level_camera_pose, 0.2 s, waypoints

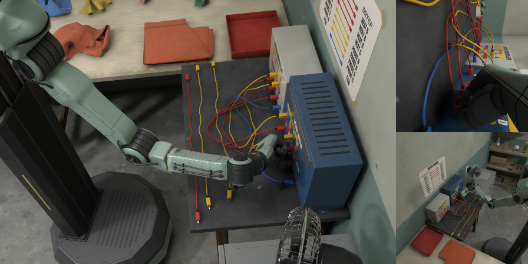R 209 1172 742, 78 62 3, -4 -1 100, 0, tips 20 44 148, 21 70 151, 8 54 76, -13 51 67. Base. Camera 1222, -6 80 60, 100 7 0
R552793436578562503496499600000t500500500i500500500m500500500r500500500 B500500500

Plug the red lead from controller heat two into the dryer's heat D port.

R554793436579562503497499600000t501513495i503485494m500500502r500498505
